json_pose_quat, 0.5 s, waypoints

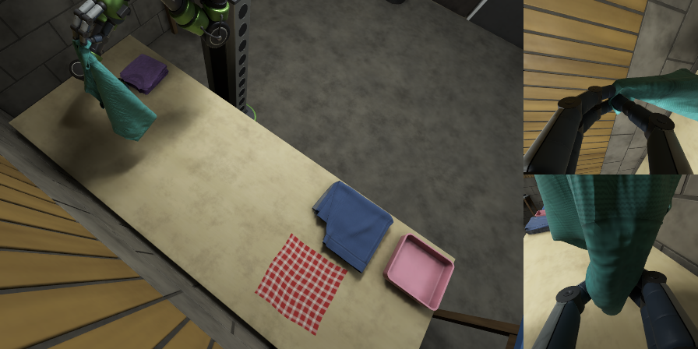R 539 83 206, 33 88 -34, 94 -35 0, 0, tips 0 -3 146, 12 5 147, -12 5 147. L 538 125 596, 98 5 -20, -20 -10 -98, 0, tips 0 10 144, 12 -2 146, -12 -2 147. Base. Camera 725 783 1113, -33 -15 -93, -60 79 8
{"right": {"position": [0.539, 0.083, 0.206], "rotation": [0.325, -0.674, -0.466, -0.472], "gripper": 0.000, "thumb": [0.000, -0.003, 0.146], "index": [0.012, 0.005, 0.147], "middle": [-0.012, 0.005, 0.147]}, "left": {"position": [0.538, 0.125, 0.596], "rotation": [0.438, -0.585, 0.510, -0.454], "gripper": 0.000, "thumb": [0.000, 0.010, 0.144], "index": [0.012, -0.002, 0.146], "middle": [-0.012, -0.002, 0.147]}, "base": [0.000, 0.000, 0.000]}

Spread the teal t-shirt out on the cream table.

{"right": {"position": [0.546, 0.020, 0.212], "rotation": [0.242, -0.685, -0.504, -0.467], "thumb": [0.000, 0.022, 0.130], "index": [0.012, -0.014, 0.136], "middle": [-0.012, -0.016, 0.136]}, "left": {"position": [0.546, 0.134, 0.580], "rotation": [0.429, -0.589, 0.523, -0.442], "thumb": [0.000, -0.013, 0.132], "index": [0.012, 0.016, 0.136], "middle": [-0.012, 0.017, 0.136]}}
